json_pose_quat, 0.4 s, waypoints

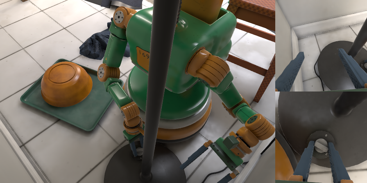R 268 91 53, 4 26 -97, 99 -14 1, 31. L 283 323 265, 79 -19 -59, -22 -98 2, 80. Camera 526 332 898, -44 -43 -79, -71 70 1
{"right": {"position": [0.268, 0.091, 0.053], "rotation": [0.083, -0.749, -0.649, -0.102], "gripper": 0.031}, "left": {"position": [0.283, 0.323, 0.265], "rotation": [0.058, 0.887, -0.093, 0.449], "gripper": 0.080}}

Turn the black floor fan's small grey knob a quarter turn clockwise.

{"right": {"position": [0.266, 0.090, 0.052], "rotation": [0.083, -0.747, -0.652, -0.100], "gripper": 0.000}, "left": {"position": [0.284, 0.323, 0.265]}}
